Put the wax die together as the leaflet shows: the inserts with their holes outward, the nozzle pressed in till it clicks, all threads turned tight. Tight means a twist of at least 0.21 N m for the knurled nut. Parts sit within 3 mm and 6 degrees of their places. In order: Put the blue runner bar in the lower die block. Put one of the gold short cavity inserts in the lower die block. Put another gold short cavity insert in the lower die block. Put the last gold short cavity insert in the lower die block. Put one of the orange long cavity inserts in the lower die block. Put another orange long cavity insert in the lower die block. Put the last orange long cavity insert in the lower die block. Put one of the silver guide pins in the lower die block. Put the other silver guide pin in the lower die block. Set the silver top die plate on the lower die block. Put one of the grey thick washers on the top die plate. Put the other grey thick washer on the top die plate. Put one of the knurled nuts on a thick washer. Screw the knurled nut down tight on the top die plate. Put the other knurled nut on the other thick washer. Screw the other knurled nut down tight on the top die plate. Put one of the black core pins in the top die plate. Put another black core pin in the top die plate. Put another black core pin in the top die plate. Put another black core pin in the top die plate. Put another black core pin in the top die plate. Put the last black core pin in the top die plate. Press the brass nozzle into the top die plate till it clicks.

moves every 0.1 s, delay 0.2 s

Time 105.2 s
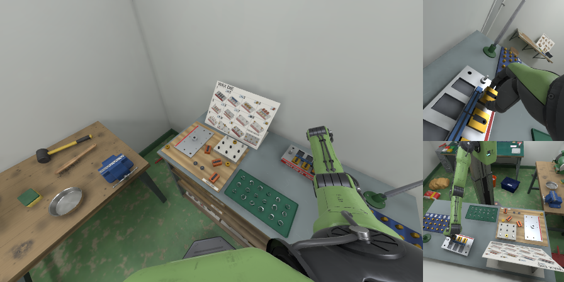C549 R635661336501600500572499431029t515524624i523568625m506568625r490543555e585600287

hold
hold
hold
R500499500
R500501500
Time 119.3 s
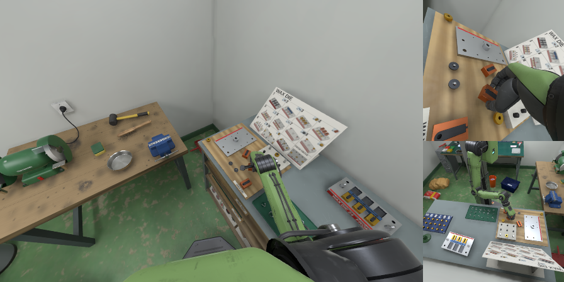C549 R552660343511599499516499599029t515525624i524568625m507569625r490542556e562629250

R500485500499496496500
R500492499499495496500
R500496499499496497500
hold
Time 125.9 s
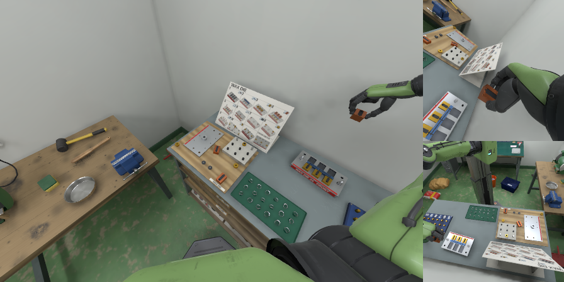C549 R640583355508599508433499574029t515524624i524568625m507568625r490543556e606529283

R499511499e500513500
R499516499e500518500
R499520500e500521500
R499524500e500522500
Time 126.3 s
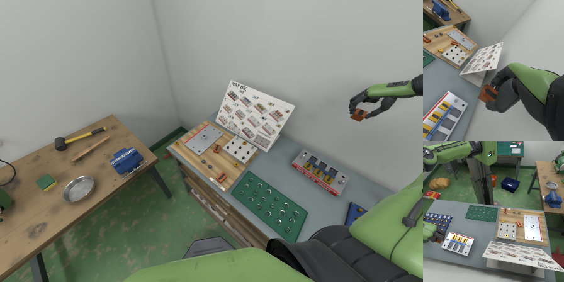C549 R640583355507599508433499574029t515524624i524568625m507568625r490543556e606529283

R499525500e501523500
R500523499e500523500
R500522499e500523500
R499521499e500522500
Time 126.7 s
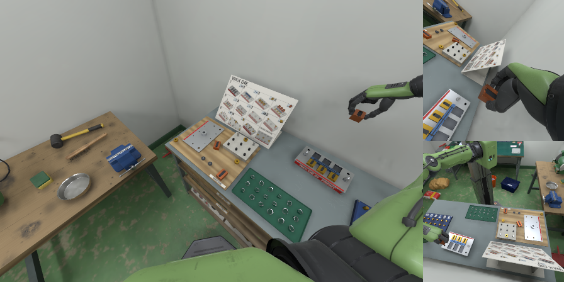C549 R639584355508599508433499574029t515524624i524568625m507568625r490543556e607530283

R499520500e500521500
R499519500t503520494e500521500
R499519500e500521500
R499518499e500521500
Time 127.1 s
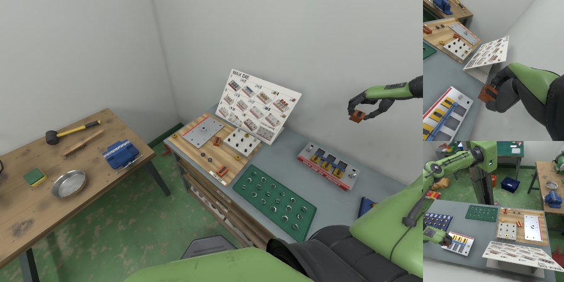C549 R640585355508599508433499574029t515524624i524568625m507568625r490543556e607530283

R500519499e500521500
R500519500e500521500
R499520500e500521500
R499519500e500521500
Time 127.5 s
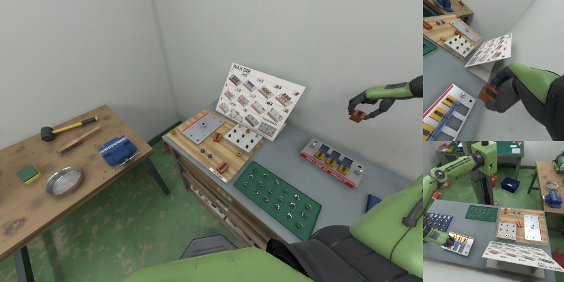C549 R640585355508599508433499574029t516525624i524568625m507568625r490543556e607530283

R499520500e500521500
R499519499e500521500
R499519499e500521500
R500519499e500521500
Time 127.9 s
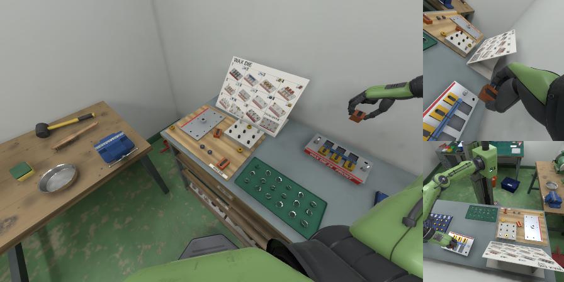C549 R640585355508599508433499574029t516525624i524568625m507568625r490543556e607530283

R500519500e500521500
R499519500e500521500
R499519500e500521501
R499520500e500522500
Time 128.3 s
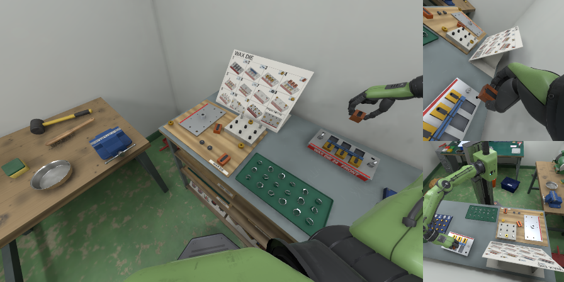C549 R640584355508599508433499574029t516525624i524568625m507568625r490543556e607530283

R499520500t501519494e500522500
R499521499e500522500
R499520499e500521500
R500519499e500521500
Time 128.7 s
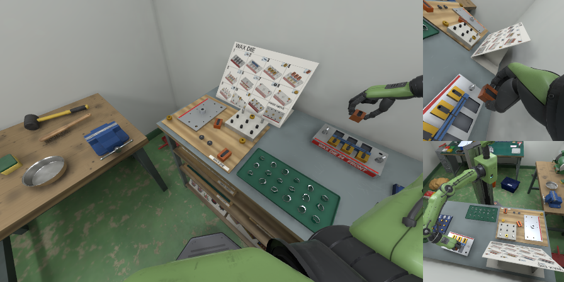C549 R640584355508599508433499574029t516525624i524568625m507568625r490543556e607530283

R500518500e499521501
R499515500e499521501
R499511500e499517501
R499506500e499510501
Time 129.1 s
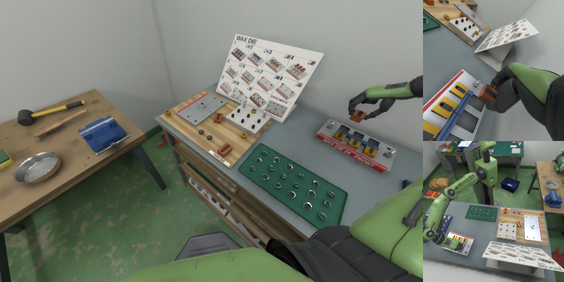C549 R640584355508599508433499574029t516525624i524568625m507568625r490543556e607530283

hold
R499499499
hold
hold
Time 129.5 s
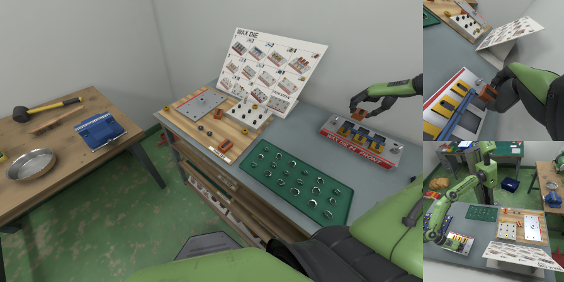C549 R640582355508599508433499574029t516525624i524568625m507568625r490543556e606528283

R500507499
R501514499500501499500
R501519499
R500519500501501499500
